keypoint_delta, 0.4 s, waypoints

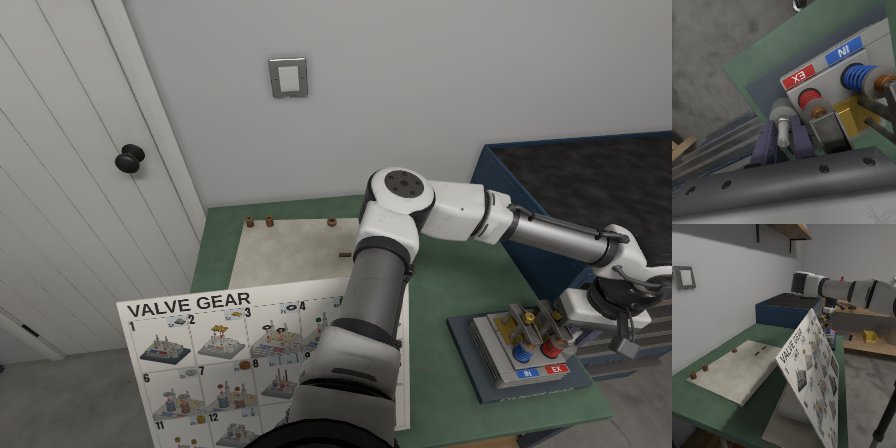R 437 573 280, 1 100 1, -99 1 15, 21. Base. Camera 658, 0 70 71, 100 0 0

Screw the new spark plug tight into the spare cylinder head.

R500500499513500497483500503 B500500500
